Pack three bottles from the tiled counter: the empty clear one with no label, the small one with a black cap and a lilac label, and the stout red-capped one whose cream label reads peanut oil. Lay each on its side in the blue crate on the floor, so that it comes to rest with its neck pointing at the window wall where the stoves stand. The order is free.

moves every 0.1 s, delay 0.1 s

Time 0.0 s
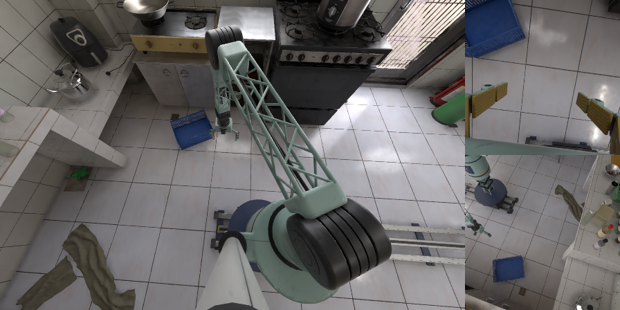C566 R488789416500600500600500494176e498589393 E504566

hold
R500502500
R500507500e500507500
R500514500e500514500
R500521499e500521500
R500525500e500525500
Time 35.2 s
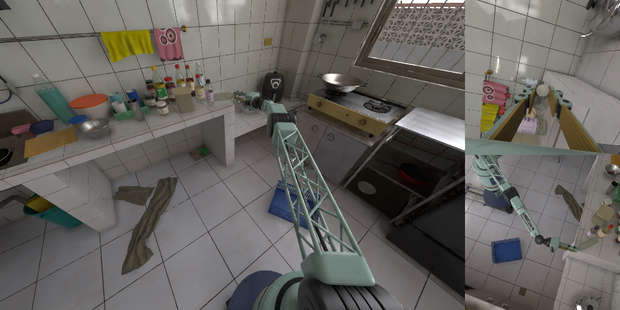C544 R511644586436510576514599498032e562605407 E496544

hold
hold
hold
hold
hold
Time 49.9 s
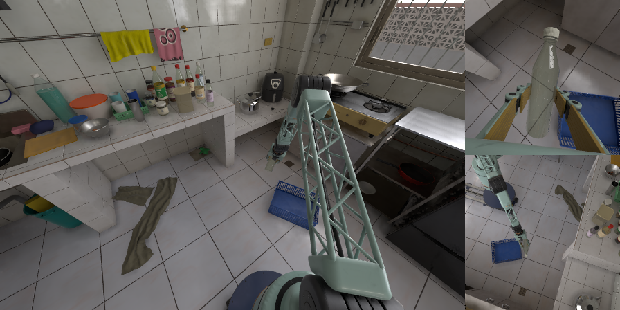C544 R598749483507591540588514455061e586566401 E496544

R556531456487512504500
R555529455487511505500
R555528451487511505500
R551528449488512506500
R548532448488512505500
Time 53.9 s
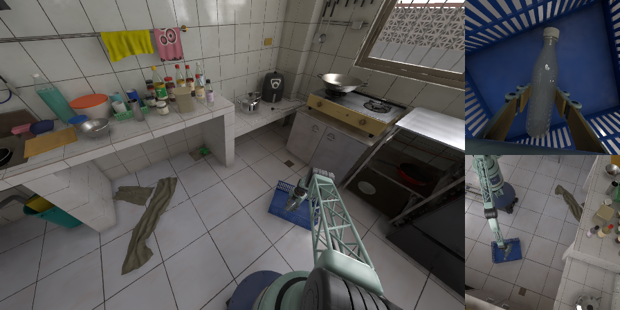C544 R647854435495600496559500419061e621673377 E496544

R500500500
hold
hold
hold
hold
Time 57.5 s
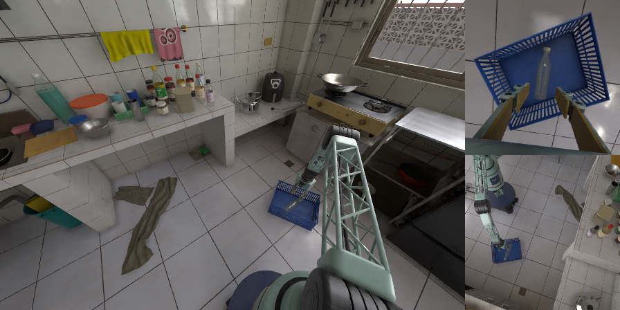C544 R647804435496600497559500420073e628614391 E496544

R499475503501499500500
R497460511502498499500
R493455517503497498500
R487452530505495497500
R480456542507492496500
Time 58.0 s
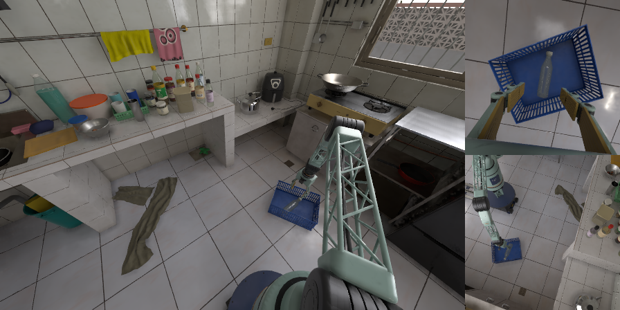C544 R645787441498600502562503421105e624594393 E496544

R474464550509490495500
R471469555511490494500
R468472554512490494500
R466472553512490494500
R465470551512490495500
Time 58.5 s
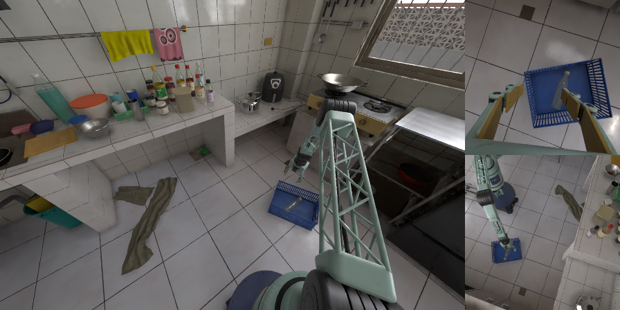C544 R632771464505598518574508433105e610584397 E496544

R463469550512490495500
R461468547513490495500
R459467546513491495500
R458466544512491496500
R455465543512491496500
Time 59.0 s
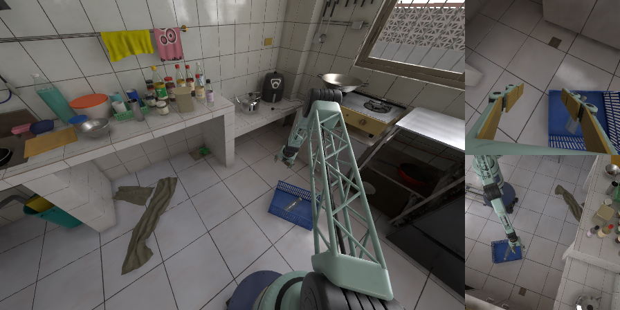C544 R613755489509592539585513449105e593574401 E496544

R453463540512491496500
R454464536512492496500
R453463535512492496500
R452462534512491497500
R451461530512491497500
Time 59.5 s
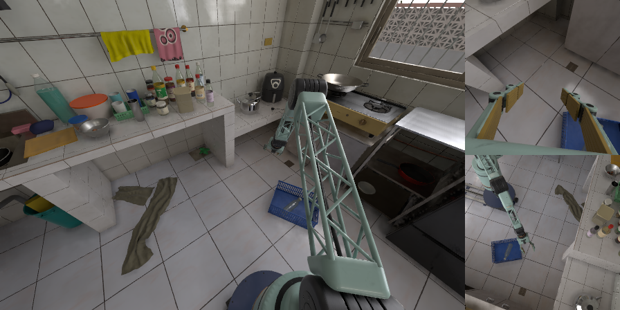C544 R590736509509581557593515466105e576565402 E496544

R452461528512491497500
R450460526512492497500
R451461524512492498500
R449458522512492498500
R449458520512492498500
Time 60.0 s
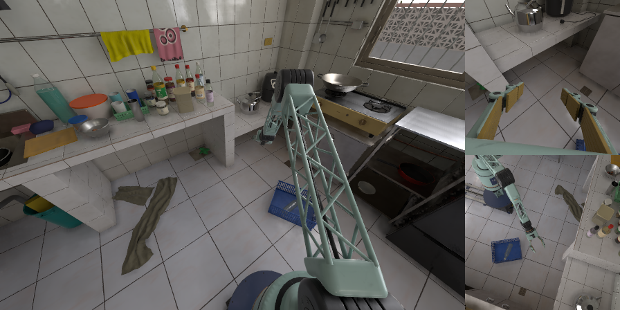C544 R564715523503568573597514483105e560556401 E496544

R448459517512492498500
R448458515512492498500
R448457513511492498500
R448458511511493498500
R448457508512493499500
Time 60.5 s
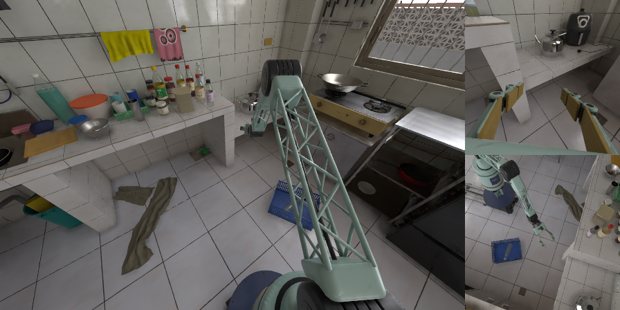C544 R537693532495553585599511498105e546548398 E496544

R448456506512493499500
R448456504512493499500
R447456502511493499500
R447456500511493499500
R448455498512493499500
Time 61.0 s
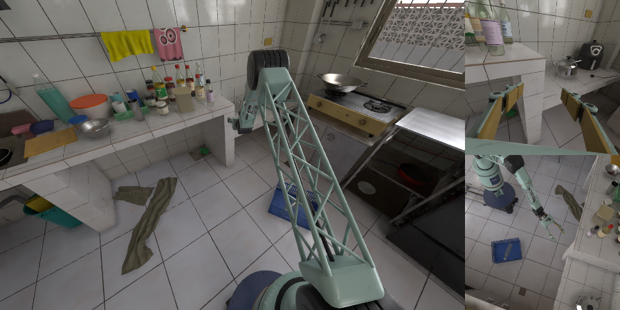C544 R509670534486536592599508512105e532541393 E496544

R449455496512493500500
R448456496512493500500
R447458499511493500500
R447460504511493500500
R453466515510495500500
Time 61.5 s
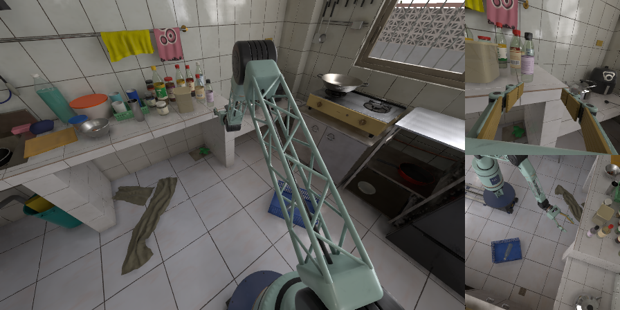C544 R479645533475517595597502525105e517534387 E496544

R460475524508496500500
R473487527
R485494523503498501500
R494500514
hold
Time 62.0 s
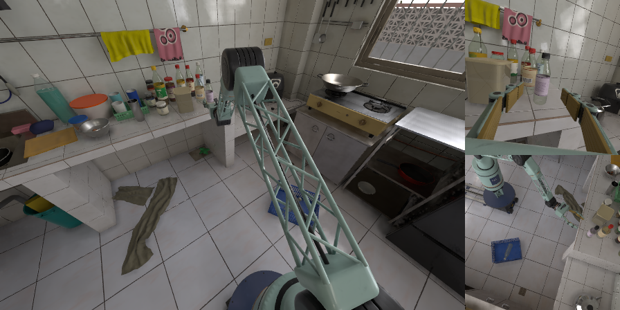C544 R464635543471508595596500529105e512540388 E496544

hold
hold
hold
hold
R501501500
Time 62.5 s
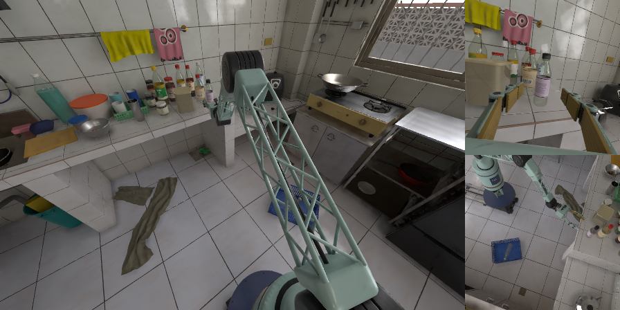C544 R463635544470507595595500530105e512541389 E496544

R502501501
hold
hold
hold
R496501511
R493502523
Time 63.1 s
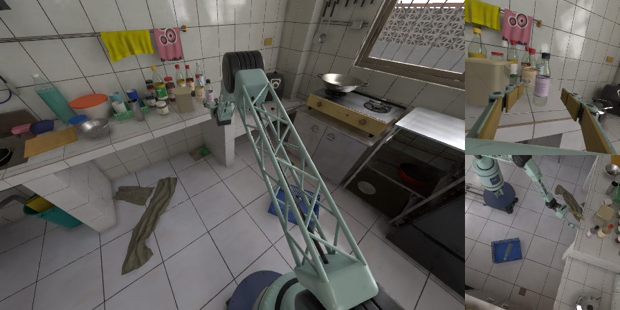C544 R464636544470507595595500530105e512542389 E496544

R490505535
R489503540
R488505542
R489504539500500500482
R491502531
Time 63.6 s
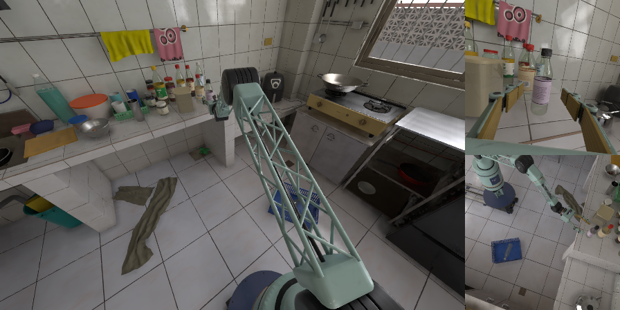C544 R459638562470508595595500530105e511557394 E496544

R493501523
R494500517
R495501514
R497500509
hold
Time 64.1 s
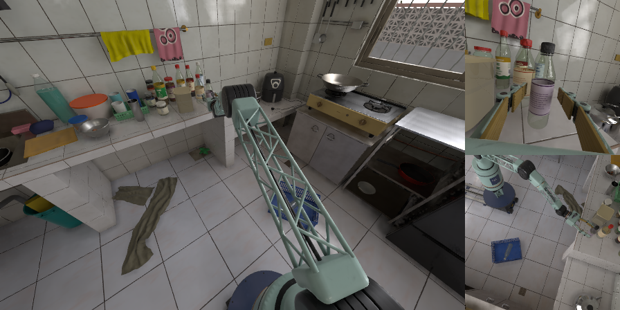C544 R455638575470508595595500530088e510572397 E496544

hold
R500500500500500500467
hold
R500500500
hold
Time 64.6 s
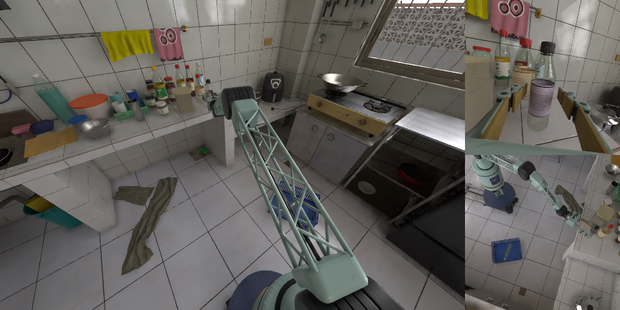C544 R455638575470508595595500530081e510572398 E496544

hold
hold
hold
R500500500500500500493
R500500500500500500504
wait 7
R499499500
hold
hold
hold
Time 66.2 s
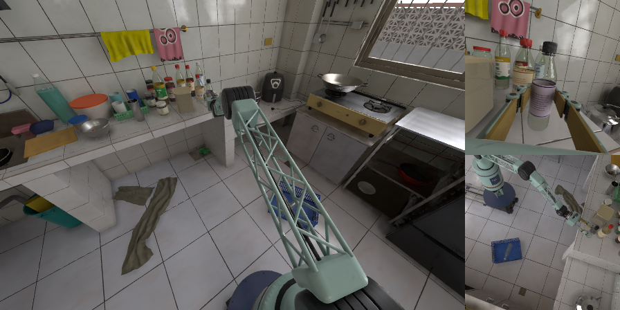C544 R454638575470508595595500530059e510572397 E496544

R502492493
R505484485
R510482469
R513490457
R517494445
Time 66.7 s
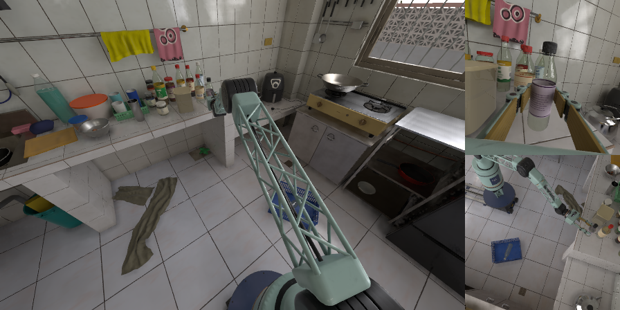C544 R457634568470507595595500530059e511561395 E496544

R518498440
R519498436
R520500436
R523504438498501500500
R528510443497501500500
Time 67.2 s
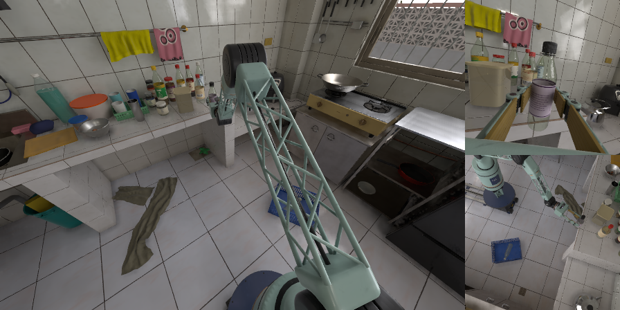C544 R468632534470508595596500530059e514530384 E496544

R537522458494503500500
R545534476491504500500
R548544495489505501500
R550547506488506501500
R549549511487507501500
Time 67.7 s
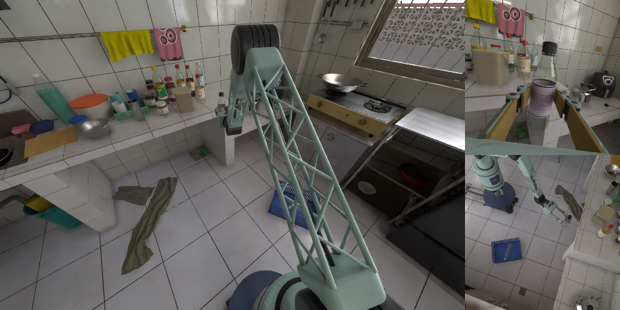C544 R486645519475518595597504524059e521526384 E496544

R549548509487508501500
R549548507487508501500
R550548505487508501500
R550547502487508502500
R549546499487508502500
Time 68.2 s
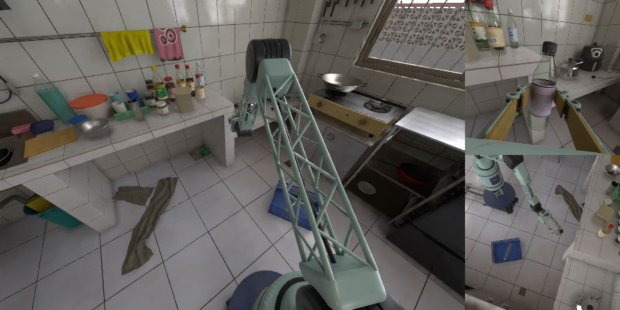C544 R512670524486537592599510511059e533535391 E496544

R550546497487508502500
R550546495487508502500
R550545492487508502500
R550545490487508502500
R550545488487509503500
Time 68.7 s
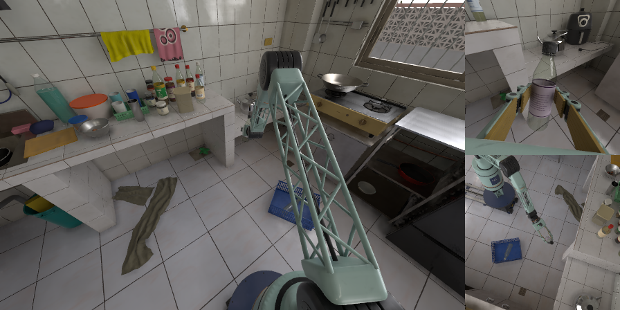C544 R537694522495556583599515495059e546543396 E496544

R549544485487509503500
R548544482487509503500
R549543480487509503500
R548542478487509504500
R548542475487509504500
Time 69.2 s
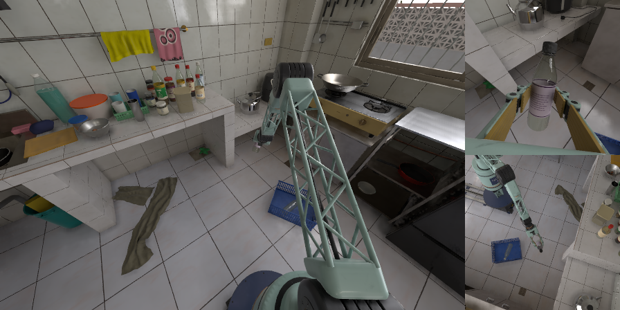C544 R566720513503574567595519475059e563555400 E496544

R547540473487510504500
R546541470486510504500
R545539468486510504500
R545538465487510505500
R544538462487510505500
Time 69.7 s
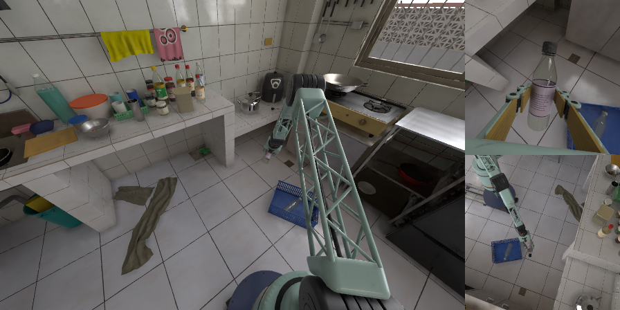C544 R589741498506588546587518454059e578565402 E496544

R543537460487510505500
R542536456486510506500
R541533455486511506500
R538533453486511506500
R535534453486511506500
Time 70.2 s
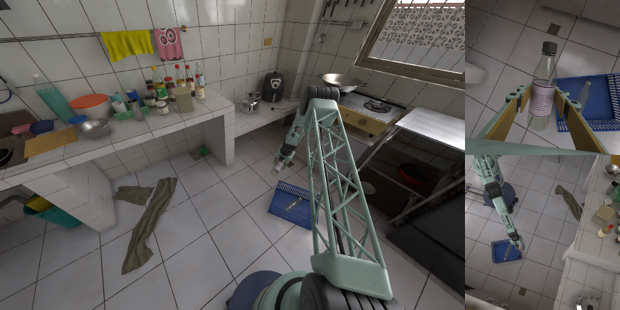C544 R609758479503597526577514437059e593574401 E496544

R532538454486511506500
R529543458487510506500
R523551463489509504500
R517556470492507503500
R511557478495505502500
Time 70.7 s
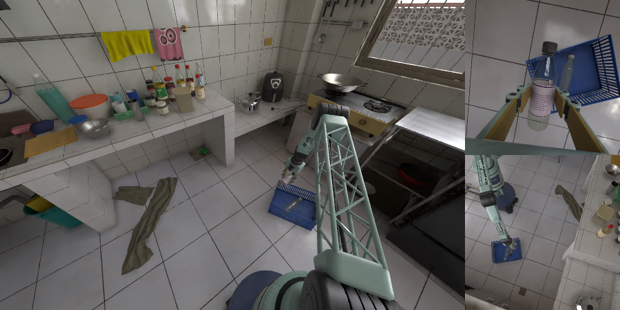C544 R625779457495600502562505422059e610593398 E496544

R506551486497503501500
R503540492
R501529497
R500515499
hold
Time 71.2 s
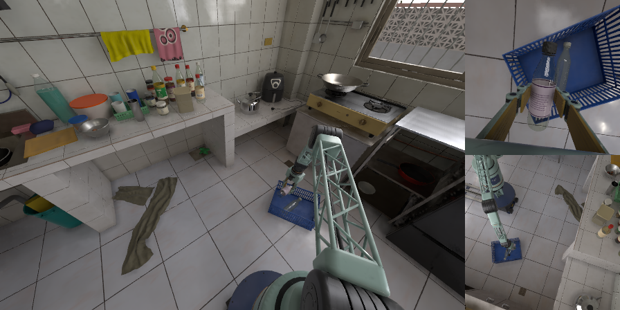C544 R628804450492600496558502419059e614619396 E496544

hold
hold
R500511501
R500524502
R500539501
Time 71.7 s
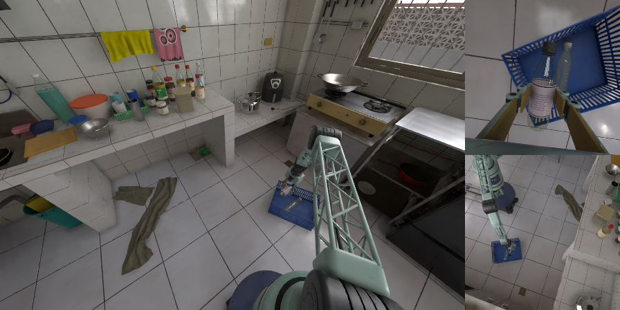C544 R628805450493600497558502419059e614620397 E496544

R501545501
R501550500
R500552500
R500551500
R500548500
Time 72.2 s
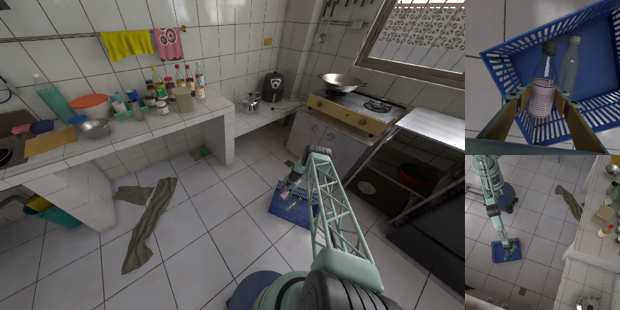C544 R628828450492600495558501419059e612647391 E496544

R500539500
R500530500
R500523501
R500518501
R500511500
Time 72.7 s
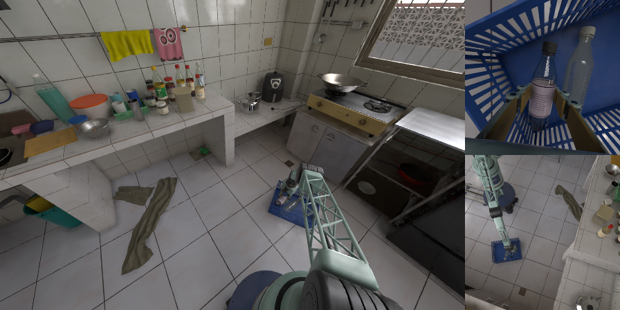C544 R628847450492600496558501419059e609671383 E496544

hold
hold
R500500500
hold
hold
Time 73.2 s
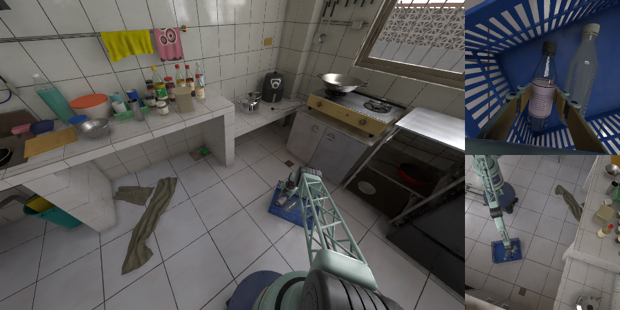C544 R628850450493600497558502419059e608675381 E496544

hold
R500502500
R500505500
R500507500
R501506501
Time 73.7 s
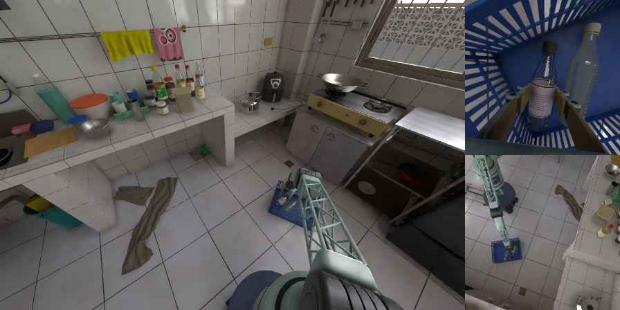C544 R628851450492600497558502419059e608677380 E496544

R501505501
R500506500
R500507499
R500500500
hold
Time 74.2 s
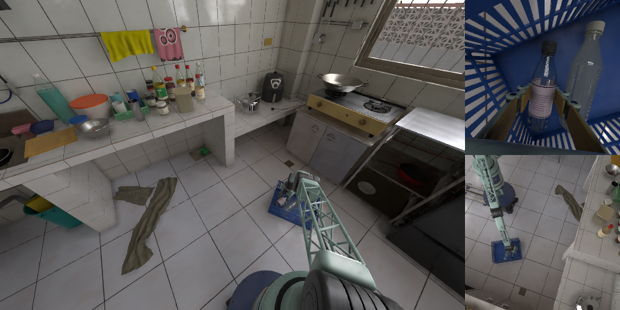C544 R629853450492600497558502419059e607682378 E496544

hold
hold
hold
hold
R500500500500500500510
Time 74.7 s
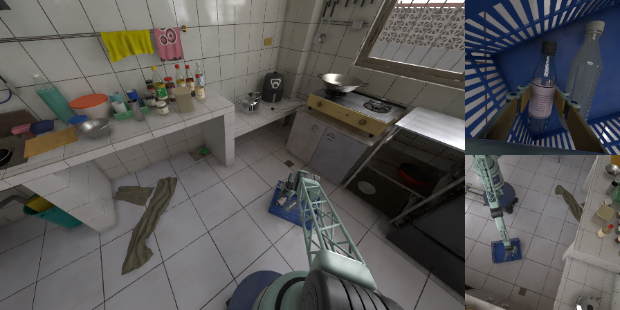C544 R629853450493600497558502419058e607681378 E496544

hold
R500499500500500500504
hold
hold
hold
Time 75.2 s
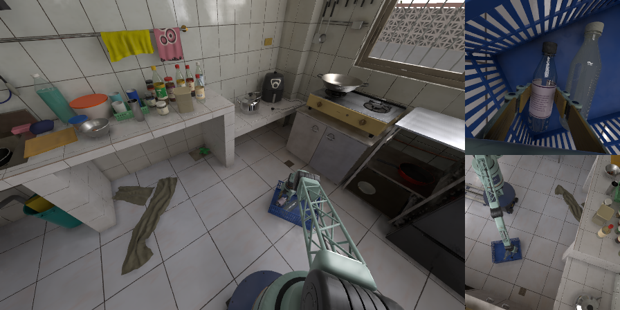C544 R629852450493600497558502419063e607681379 E496544

R500500500500500500507
R500500500
hold
hold
hold
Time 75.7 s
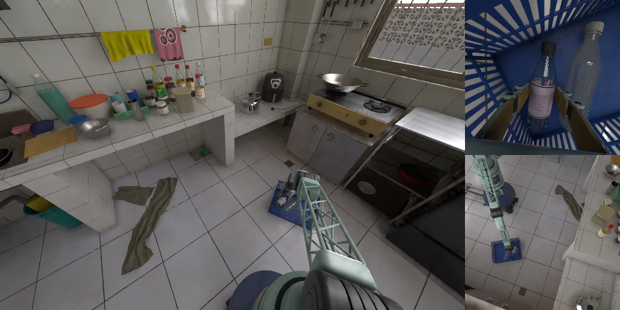C544 R629853450493600497558502419070e607681379 E496544

R500496500
R501491500
R501483501
R501477501
R501466501
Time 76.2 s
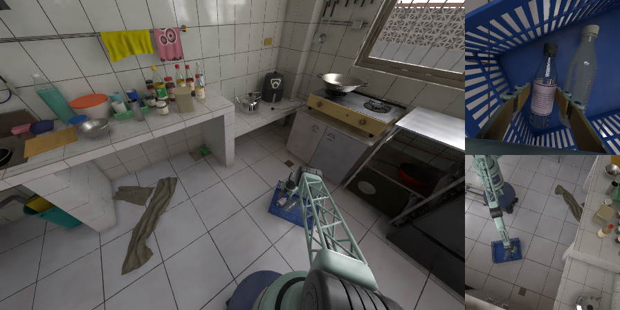C544 R629848450493600498558502419070e609674382 E496544

R501457500
R501448500
R500444500
R500442500
R499442500
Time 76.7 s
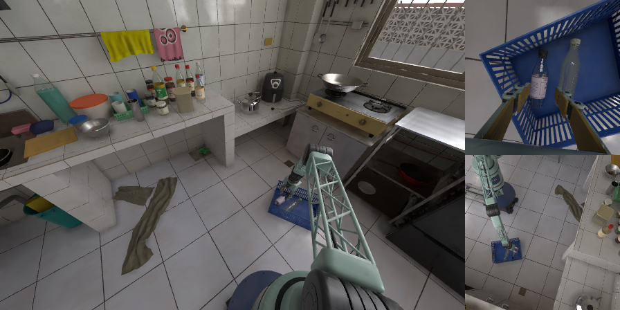C544 R629824450494600500558503419070e613642392 E496544

R500449501
R500457501
R500473500
hold
hold
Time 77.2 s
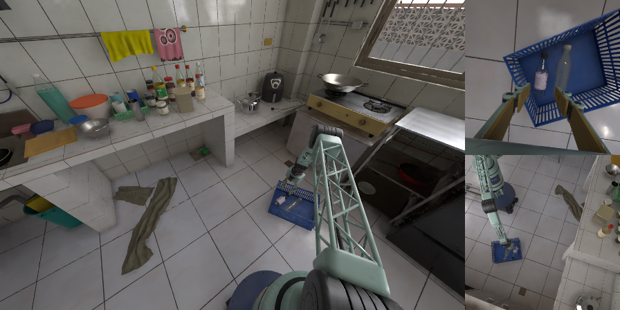C544 R629802451493600499558503419070e614616397 E496544

hold
R500499501
hold
R500499501
hold
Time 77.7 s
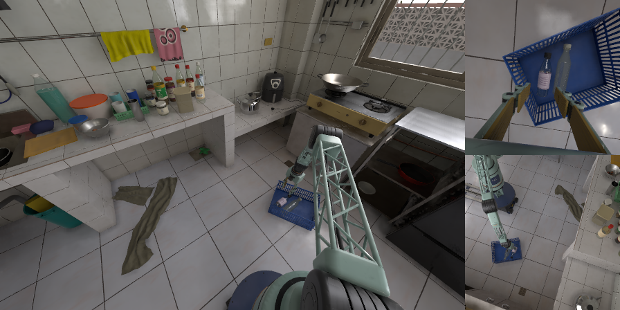C544 R629802451493600497558502419070e614617396 E496544

hold
hold
hold
hold
hold
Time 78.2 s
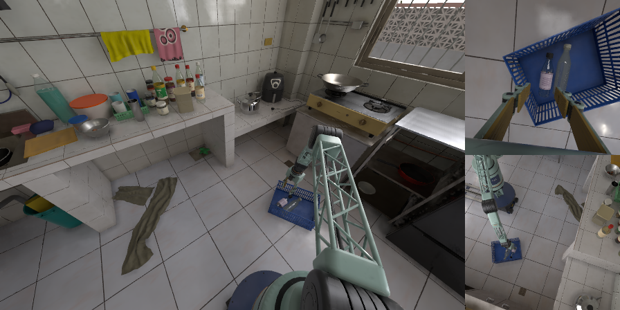C544 R629802451493600497558502419070e614617396 E496544

hold
R500489501500500500540
R500476504501500499540
R498460511502498498540
R495453517503496498539
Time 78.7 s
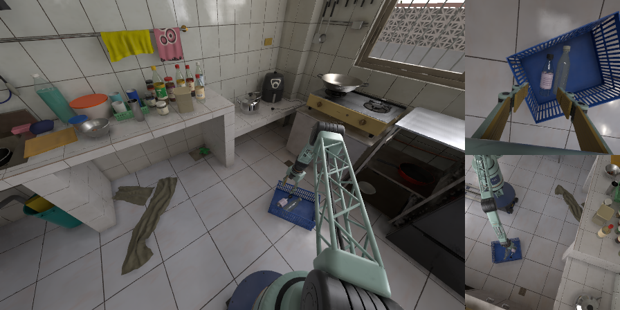C544 R629796452494600499558503419088e614612397 E496544

R491450530506494496500
R487453542509491494500
R480460551511489493500
R477466554512488493500
R474469554512488493500
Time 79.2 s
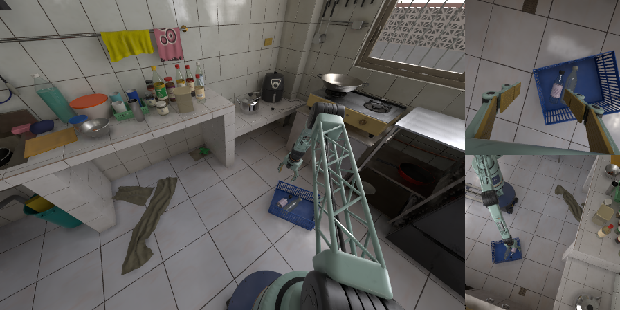C544 R622773471502599513570508429120e605590400 E496544

R472467554513489493500
R469465552514489494500
R467465549514489495500
R466464547514489495500
R463464545513489495500
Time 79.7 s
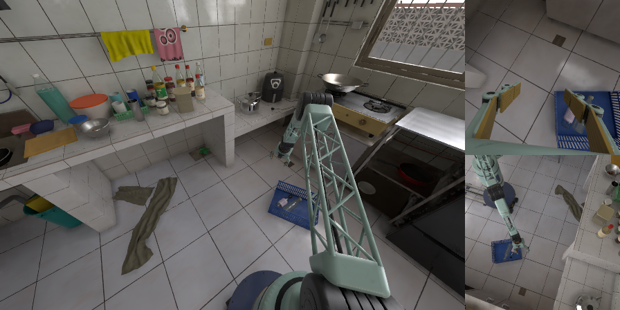C544 R606755498507593536584514448120e589579403 E496544

R461462543513490495500
R458461541513490496500
R456461538513490496500
R455461536513490497500
R454461533513490497500
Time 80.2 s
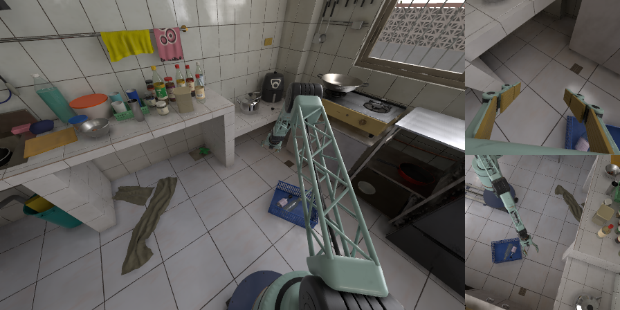C544 R586735519506583556593515468120e575570403 E496544

R454460530513490497500
R452458528513490498500
R453459526512490498500
R451458524512490498500
R451458522512490499500
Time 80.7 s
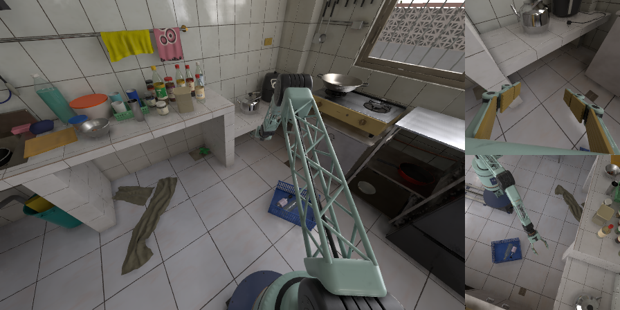C544 R561713534498569572598515488120e562561402 E496544

R450459519512490499500
R450458517512490499500
R448456514512490499500
R449457512511491500500
R448457510511491500500
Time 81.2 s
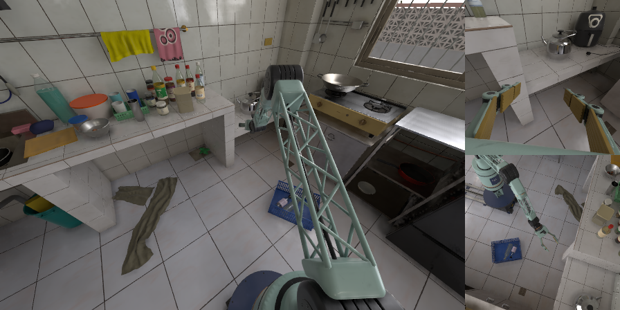C544 R535691542487554583599513507120e550553400 E496544

R448457508511490500500
R447458505511490500500
R448457503512490501500
R447456501512491501500
R448457498511491501500
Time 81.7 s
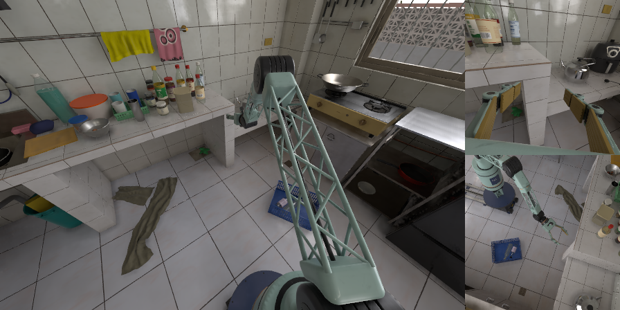C544 R507668545474537589597509525120e539546396 E496544

R447457496511490501500
R448457495511490501500
R447458495511490501500
R445459498510491501500
R445464507510491502500
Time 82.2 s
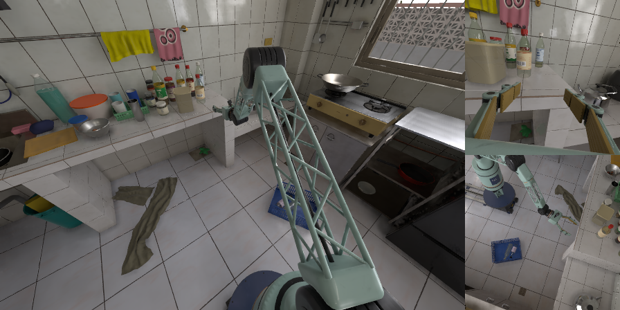C544 R479646543460521589591504540120e529539392 E496544

R444470516509492502500
R451480526507494502500
R459487531505496501500
R473496530
R483499522502499501500
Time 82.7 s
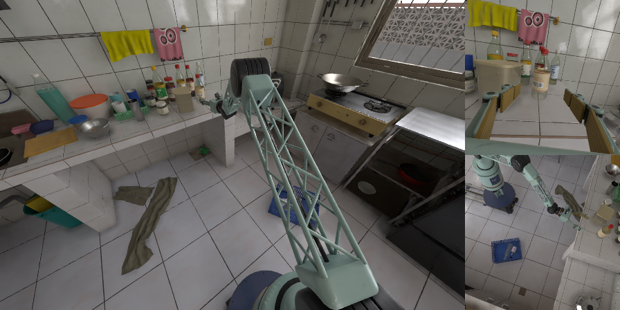C544 R454634554451511586587500550120e519547393 E496544

R493500512
R498502505
hold
hold
hold
